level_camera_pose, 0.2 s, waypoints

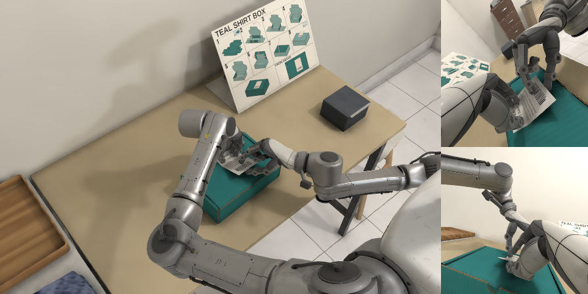R 82 1037 797, -75 66 1, -52 -61 59, 10, tips 15 31 134, 17 67 135, 7 48 75, -11 44 70. L 33 1059 851, -1 100 0, -74 0 -67, 30, tips 15 -28 135, 25 -74 136, 6 -74 135, -11 -74 131. Base. Camera 1148, 1 77 64, 100 -1 0
R521759449425566501448439559010t500500500i500500500m500500500r500500500 L508765463499600500426500433030t500500500i500500500m500500500r500500500 B500500500

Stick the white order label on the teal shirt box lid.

R521759449433574492441454566014t499497500i500501500m500500502r500500501 L508767463500600500426500432030t500501500i500499500m501499501 B500500499
